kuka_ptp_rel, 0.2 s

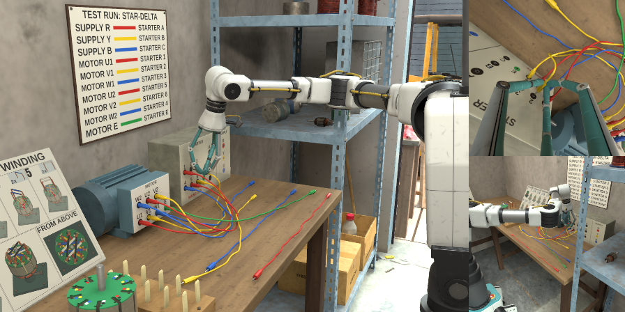R joints 93 48 -84 94 78 -86 -50, 717 -293 109, 23 -2 -97, -10 99 -4, 5, tips 0 -15 198, 5 2 198, -5 2 197. Torso joints 277. Base. Camera 74 900 533, 40 -88 -27, -91 -41 -1

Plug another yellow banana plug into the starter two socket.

PTP_REL {A1 0.70, A2 -0.35, A3 -0.65, A4 -0.74, A5 0.38, A6 0.30, A7 -0.30}
GRIP(9.0)
SET_middle({middle_x -1.0, middle_y -0.3, middle_z 0.3})
SET_torso({t1 -1.3})
